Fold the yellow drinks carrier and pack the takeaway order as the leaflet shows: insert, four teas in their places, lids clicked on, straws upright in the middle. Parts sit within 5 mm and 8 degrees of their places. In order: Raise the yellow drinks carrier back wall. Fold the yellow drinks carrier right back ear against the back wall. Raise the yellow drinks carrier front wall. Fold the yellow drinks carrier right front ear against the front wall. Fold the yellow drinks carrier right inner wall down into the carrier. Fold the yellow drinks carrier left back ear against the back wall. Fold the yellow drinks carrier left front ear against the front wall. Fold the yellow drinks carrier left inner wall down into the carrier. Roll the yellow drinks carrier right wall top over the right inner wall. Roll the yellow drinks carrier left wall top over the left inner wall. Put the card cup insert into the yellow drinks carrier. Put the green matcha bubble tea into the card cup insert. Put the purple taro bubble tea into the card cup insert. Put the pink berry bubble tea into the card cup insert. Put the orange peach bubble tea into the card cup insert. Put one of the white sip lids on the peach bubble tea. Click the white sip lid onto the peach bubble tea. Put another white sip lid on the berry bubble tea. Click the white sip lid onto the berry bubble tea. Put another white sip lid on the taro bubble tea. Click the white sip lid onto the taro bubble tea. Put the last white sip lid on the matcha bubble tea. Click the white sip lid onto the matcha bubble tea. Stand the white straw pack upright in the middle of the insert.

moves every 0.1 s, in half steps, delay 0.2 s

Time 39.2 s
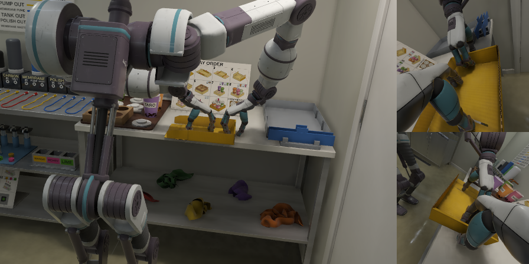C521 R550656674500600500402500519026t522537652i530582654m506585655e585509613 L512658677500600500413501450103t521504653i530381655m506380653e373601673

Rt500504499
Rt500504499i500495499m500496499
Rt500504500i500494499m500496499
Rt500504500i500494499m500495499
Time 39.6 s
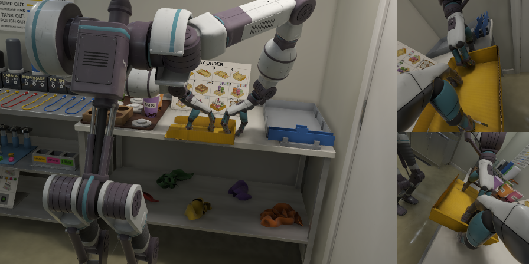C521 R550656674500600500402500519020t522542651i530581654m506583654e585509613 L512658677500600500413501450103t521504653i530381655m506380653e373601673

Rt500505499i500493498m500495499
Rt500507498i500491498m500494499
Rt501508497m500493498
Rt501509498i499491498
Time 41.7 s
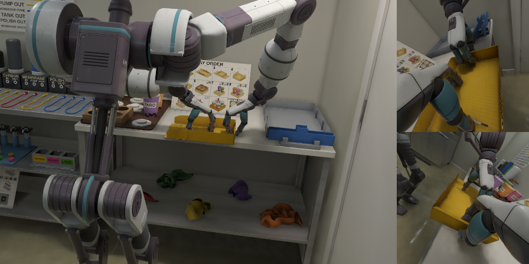C521 R551657674500600500402500519002t522549651i530570653m506573653e586509613 L512658677500600501413501450103t521504653i530381655m506381653e373601673

Rt503525489i499485494m501492497
Rt503526489i499484494
Rt502518493i500489496m500494498
Rt500504498i500498499m500499499
Rt500499500i500501500m500501500
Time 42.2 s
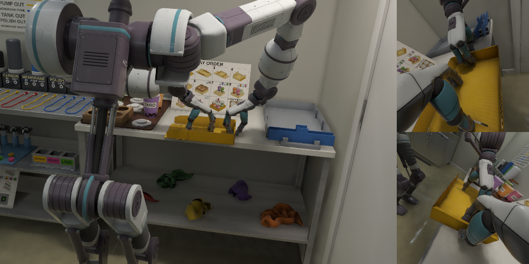C521 R551657674500600500402500519001t522550651i530570653m506572653e586509613 L512658677500600501413501450103t521504653i530381655m506381653e373601673

hold
Rt500500499i500501500m500501500
Rt500500499i500501500m500501500
Rt500498500i500504500m500504500
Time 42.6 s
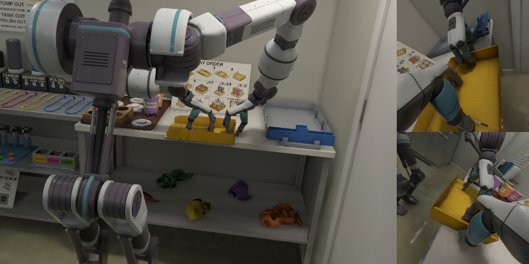C521 R551657674500600500402500519005t522547651i530571653m506574654e586509613 L512658677500600501413501450103t521504653i530381655m506381653e373601673

Rt500491501i500509500m500507500
Rt500488502i500508501
Rm500504501
R500504500i500502501 L493512500500498500500
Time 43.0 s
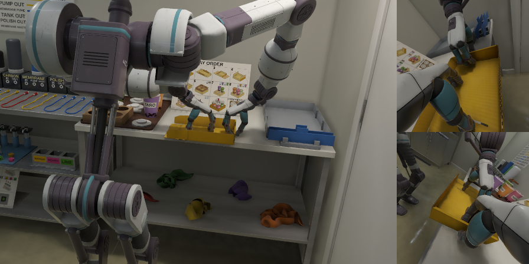C521 R551657674500600500402500519012t522544651i530575653m506577654e586509613 L512658677500600501413501450103t521504653i530381655m506381653e373601673

R496506500499498494500 L485474502500490500500t500500501i500499500m500499501
R492510497498498492500i500501500 L475438506499480502500t500500501i501500500m500501501
R492514495498496489500 L468426517496472502500i500501500e490470512
R494516494496496491500i500503501 L460444527493466507500t500497500i500503500m500503500
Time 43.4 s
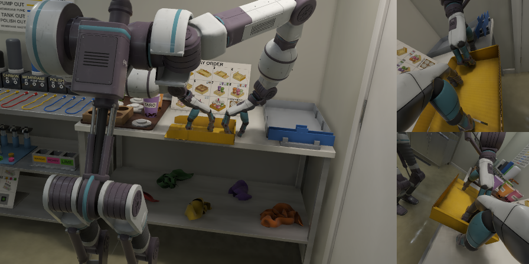C521 R550657674501600500402501519026t522534653i530580654m506582655e585509614 L510657677500600500415500448103t521503653i530380655m506380654e371601673

R497516493497498493500i500505502 L457462534489464510500t500497500i500504500m500504500
Rm499503501 L456468536489464510500i500505500m500505500
Ri501508502 L458472537489464510500t500497500i500505500m500505500
Ri501509502m499504501 L458474540488462511500t500495500i500505500m500505500
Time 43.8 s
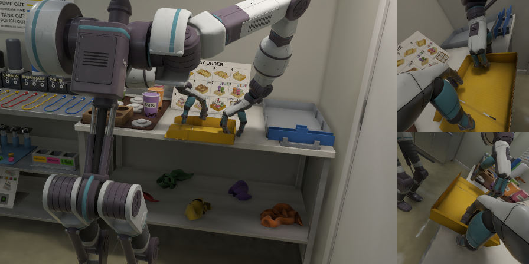C521 R549657674506600499402507517024t522534653i529577653m506579654e581506618 L502644682497600496428495431098t521501654i530383655m506382654e369596675

Ri501510502 L463480548488462511500t500492500i500505500m500505500e504478509
Ri501510503 L468488558486464510500t500490499i500506500m500507500e508478510
Ri501510503m500504502 L476494568486464510500t500491499i500508500m500508500
Ri501511503 L482508566486468508500t500491500i500510500m500510500
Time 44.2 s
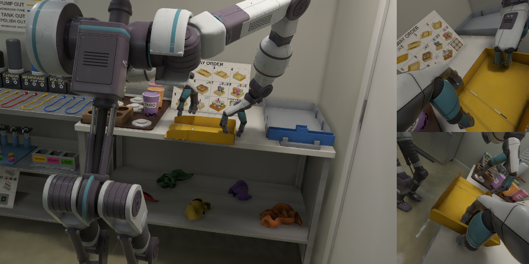C521 R549657674506600499402507517025t522534653i529578653m505581654e582506617 L493639689493599486449484416086t521496654i530389655m506389654e367593676

L489540547490478505500t500496500i500505500m500510500
Ri502512503 L492566521495486504500t500493500i500504500m500502500
Ri502513503 L492570486t500502500i500501500m499500500e496530488
L492550460t500499500i500504500m500502500e489524488
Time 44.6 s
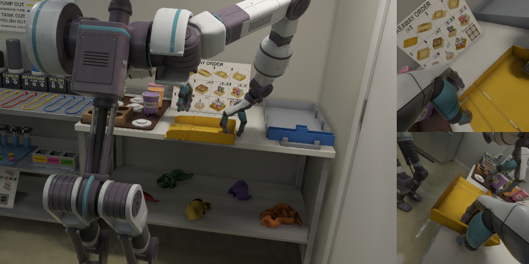C521 R549657674506600499402506517026t522534653i530579654m506582654e581506617 L489641701493596475469474409065t521485653i530399655m506400654e370593676

Ri501514503 L498526435t500497500i500504500m500504500e490520489
R500518496 L511506422500500500500t501486499i500508499m500504499e505518492
Ri501515503m500503502 L534498424t502470495i500518497m500507498
L557498436t503461490i500526495m500513497
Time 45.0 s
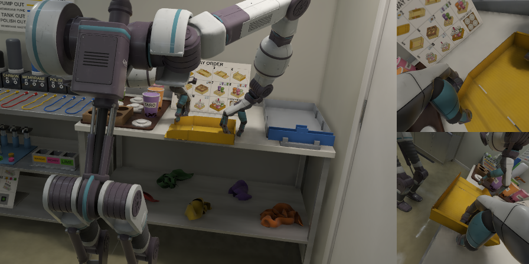C521 R549657674506600499402506517026t522534653i530579654m506582654e582506617 L488651694492596474472473408061t521483653i530402655m506402654e368598674

Ri500515503 L573500459t499509501i500495501m500499501
Ri500516503 L581500480i500483503e581500504
L579502502i500477503e576494503
Ri500516503 L566502516i500487501e563492502
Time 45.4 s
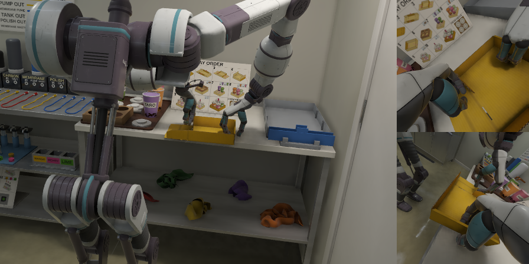C521 R549657674506600499402506517027t522534653i530580654m506582655e581506617 L497650681492596474472473408015t523453648i530422652m506412652e378602673

Rm501502501 L538504515
Ri500516502 Li500502500
Ri500517502 Li500506499
Rm500501501 Li500506499
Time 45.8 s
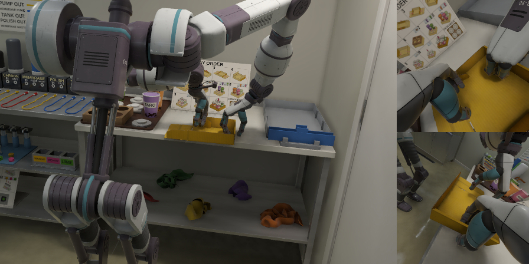C521 R549657674506600499402506517027t522534653i530580655m506583655e582505617 L510651682491596474472473408058t521479653i530397655m506404654e391600674

Li500504500
Ri500517503 L501502503
L502504504
hold
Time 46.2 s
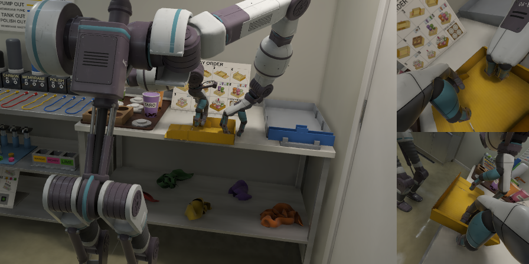C521 R549657674506600499402506517028t522534653i530581654m506582655e582506617 L510651682492596474472473408055t521480653i530404655m506404654e391600673

L502504504
hold
Rm500501500
L499502502
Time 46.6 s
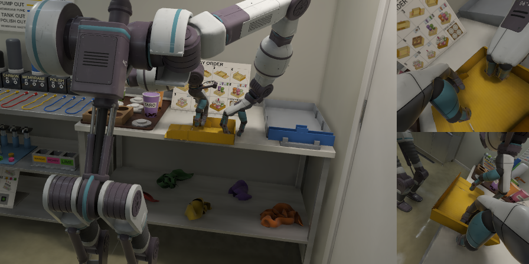C521 R549657674506600499402506517028t522534653i530581655m506583655e582506617 L510651682492596474472473408055t521480653i530405655m506404654e391600673

Ri500517502 L468500499500498500500
L426496494501496498500
Ri501517502m500499500 L397490491507496497500e394500499
Rm500499500 L392482491512498496500e390490499
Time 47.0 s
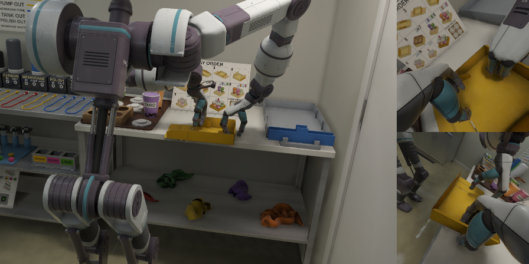C521 R549657673506600498402506517028t522534653i530582655m506583655e582506617 L506651682492596475473474408055t521480653i530405655m506404654e389601673

L401470480522500495500
L414462460530500493500
L445464444537500490500
L477472438539500491500e484504495
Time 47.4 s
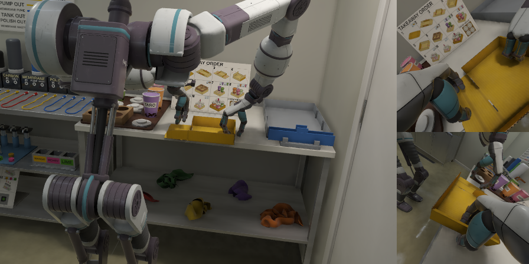C521 R549657674506600498402506517028t522534653i530581654m506582654e582506617 L485646679497599487473486405055t521480653i530405655m506404654e367600673

Ri501517503 L505482437539500491500e522508499
L516484437539500491500e539514501
Rm499499500 L518486434537500490500e552520500
Ri500517503 L517488435537500490500e558518501
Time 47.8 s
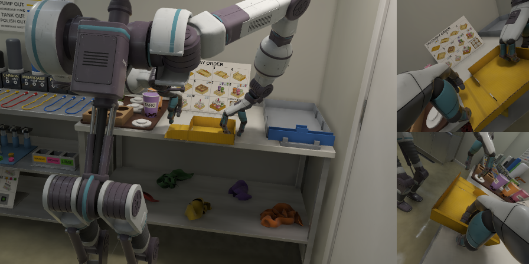C521 R549657674506600498402506517028t522534653i530582654m506582654e582506617 L480640669504599511473511404055t521480653i530405655m506404654e361601671

L518506445536500492500
L516532460531500491500
Rm501500500 L513556487523500493500e522524488
L508566517517500496500e501514491
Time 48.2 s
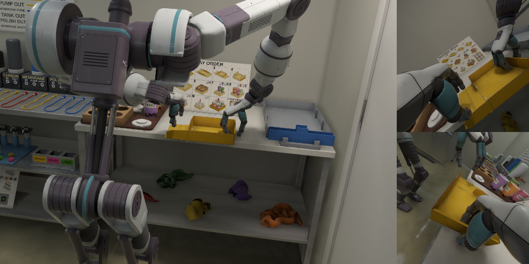C521 R549657673506600498402506517027t522534653i530582654m505581654e581506617 L484639656511591539475540412055t521480653i530405655m506404654e371605671

Ri501517503 L510548551e487496501
L516522572e482482510
L536500577e500474514
Rt500500501 L557496567500502500500e528480513
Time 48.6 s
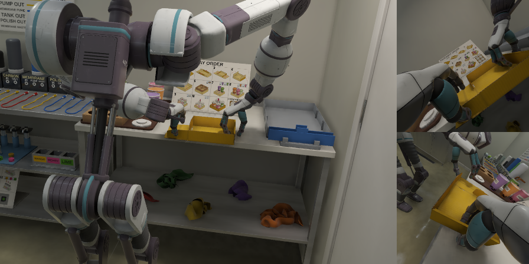C521 R549657673506600498402506517027t522534653i530582655m506581654e581506617 L486649662513587548477550417055t521480653i530405655m506404654e372608669

L577498544e554494508
L584500520e573504501
L584500494e580512494
L574502476t501500500e577514490
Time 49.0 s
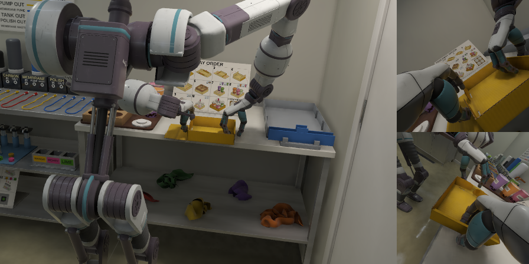C521 R549657674506600498402506517027t522534654i530581655m506581654e581506618 L498648673513587548476550417055t521480653i530405655m506404654e377604672

L548504476
L522502488
hold
hold
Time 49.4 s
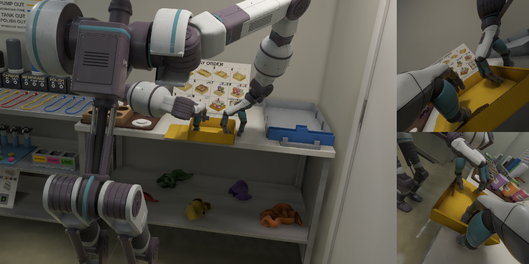C521 R549657674506600498402506517027t522534654i530582655m506581654e581506618 L511648669513587548476550417055t521480653i530405655m506404654e392607670

hold
L494502506
L459502519e455490507
L421500531500498500500t500501500i500499500e416484513
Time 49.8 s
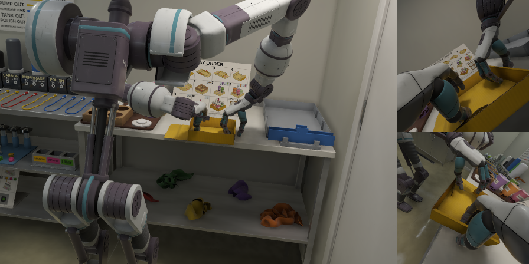C521 R549657674506600498402506517027t522534654i530581655m506581654e581506617 L511648669514587548476550417055t522480653i530405655m506404654e392607670

L398502511501498498500e404488506
L399506476504498498500t500502500i500498500m500498500e416502494
Ri500518502 L409510442508496498500e443516485
L419516425513496499500e463534477
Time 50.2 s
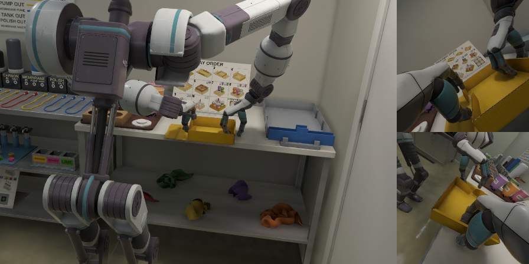C521 R549656674506600498402506517027t522534654i530581655m506581654e582506617 L495648671514586549477551417056t522480653i530404655m506404654e379605671

L434536428515496498500t500501500i500499500m500499500e460570451
L450554447513496499500e446596424
L469562485508496498500e441592418
L489552521507498500500e445566430
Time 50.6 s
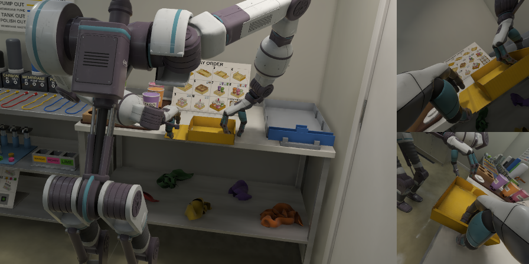C521 R549657673506600498402506517028t522534654i529582655m506581654e582506617 L480653658515581556480558421059t522482653i530402655m506402654e367612666

Ri501518502 L501526543e458538454
L504498545
L506468532
L507448516
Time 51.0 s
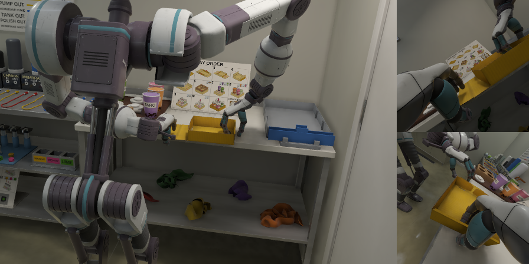C521 R549657673506600498402506517028t522534654i530582654m506581654e582506617 L477660662514579560481561423059t522482653i530402655m506402654e357626652

Ri501517503 L513438506e514484519
L519438507e526484523
L529440511e536486522
L537446512498500499500e537506505
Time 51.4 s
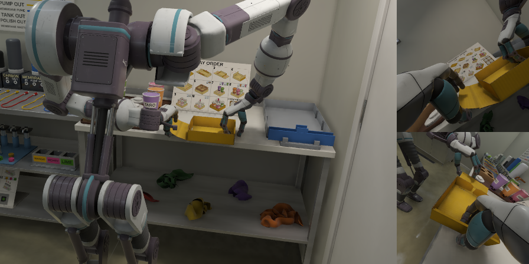C521 R549657674506600498402506517028t522534654i530582654m506581654e581506618 L479650665515579560481561423060t522483653i530402655m506402654e357624654

L547450515493500500500e543520492
Ri500513502 L553460514486500503500
Ri500512502 L554468515480500506500
Ri500511502 L553478514474500507500t500498500
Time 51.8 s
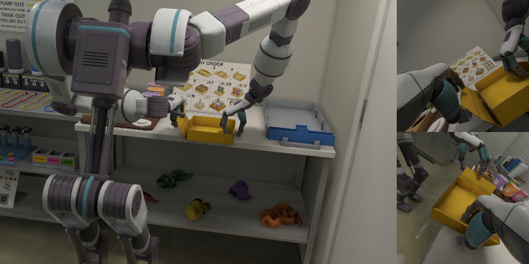C521 R549656674506600498402506517029t522534654i530585655m506581654e581506617 L486639667514581557481559421060t521483653i530402655m506402654e364624656

L542490512472500506500
Ri500510502 L527498510472500506500e534500502
Ri500509502 L512504510472500506500e521500501
L507506511472502506500t501500501i500499500m500499500e509498501
